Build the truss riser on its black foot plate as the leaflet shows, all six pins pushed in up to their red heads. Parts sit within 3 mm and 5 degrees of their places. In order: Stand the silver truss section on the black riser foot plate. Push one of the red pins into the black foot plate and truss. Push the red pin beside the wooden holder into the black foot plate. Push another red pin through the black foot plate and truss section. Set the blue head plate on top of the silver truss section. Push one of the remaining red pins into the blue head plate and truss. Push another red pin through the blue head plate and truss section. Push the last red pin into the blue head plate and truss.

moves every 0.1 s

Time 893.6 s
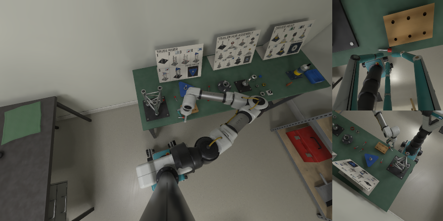C569 R532750329500600500587500451028t500479700i518510700m482510699e616658312

hold
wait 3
R499498499500505500500
R499498499500510501500
R499497500500521502500
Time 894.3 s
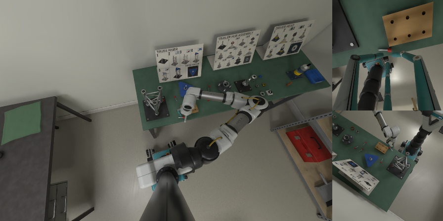C569 R532749329500600500585500447028t500479700i518510700m482510699e616658312

R499497500500530503500
R499497500499535503500
R499497500499534503500
R499499500499526502500
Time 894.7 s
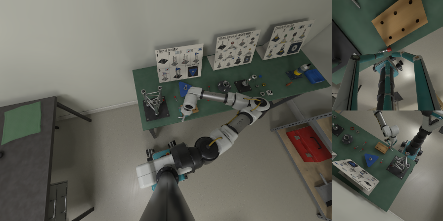C569 R531749330497600500563502422028t500479700i518510700m482510699e618658310

R499501500499517502500
hold
R499501499500504500500
hold
